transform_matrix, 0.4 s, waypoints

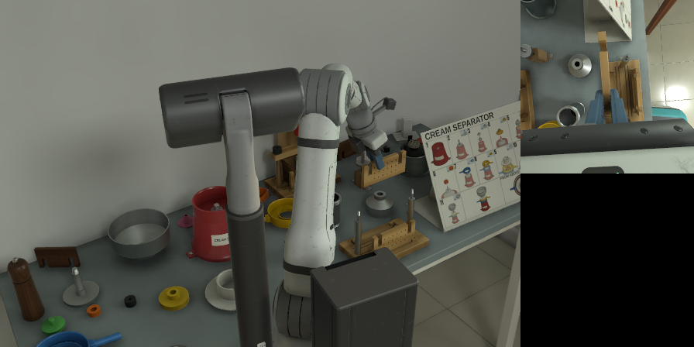R 454 -388 241, 4 -38 -93, -99 -15 1, 9. Base. Camera -739 355 1065, 81 -28 -52, -36 -93 -6
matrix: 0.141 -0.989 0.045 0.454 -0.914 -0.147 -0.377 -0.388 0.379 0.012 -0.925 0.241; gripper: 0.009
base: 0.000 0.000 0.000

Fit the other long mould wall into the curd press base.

matrix: 0.137 -0.989 0.054 0.435 -0.917 -0.147 -0.370 -0.361 0.374 0.001 -0.927 0.145; gripper: 0.000
